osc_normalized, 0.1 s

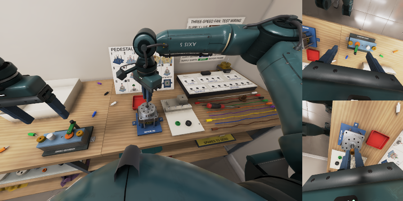R 418 -48 181, 1 0 -100, 87 50 1, 14. L 332 261 231, 1 -1 -100, -1 100 -1, 88. Base. Head -10 45. Camera 108 -13 474, 70 -12 -71, -17 -99 0

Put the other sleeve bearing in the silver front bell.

[-0.001, -0.004, -0.003, 0.000, 0.000, 0.000, 1.00, 0.000, 0.000, 0.000, 0.000, 0.000, 0.000, -0.59, 0.000, 0.000, 0.000, 0.000, 0.000]
